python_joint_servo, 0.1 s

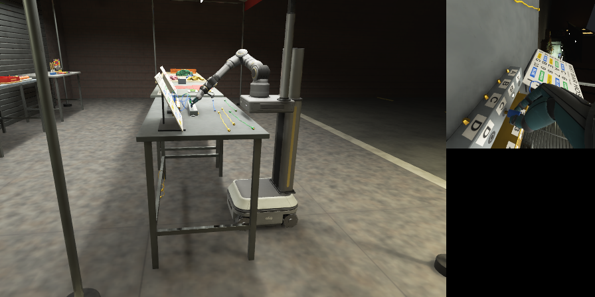R joints 78 63 62 119 -142 -3 5, 521 -56 881, 68 -17 -71, 24 97 0, 2, tips 13 29 105, 14 49 106, 5 38 52. Torso joints 577. Base. Camera 621 1943 1203, -15 -94 -31, -99 15 2
arm.servo_j([1.359, 1.102, 1.075, 2.080, -2.476, -0.050, 0.087])
arm.gripper.move(0.002)
arm.move_thumb(0.013, 0.029, 0.105)
arm.move_index(0.014, 0.049, 0.106)
arm.move_middle(0.005, 0.038, 0.052)
torso.move(0.577)
base.move(0.000, 0.000, 0.000)

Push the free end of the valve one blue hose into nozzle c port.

arm.servo_j([1.355, 1.125, 1.064, 2.071, -2.484, -0.043, 0.076])
arm.gripper.move(0.000)
arm.move_thumb(0.016, 0.050, 0.096)
arm.move_index(0.017, 0.028, 0.097)
arm.move_middle(0.005, 0.038, 0.053)
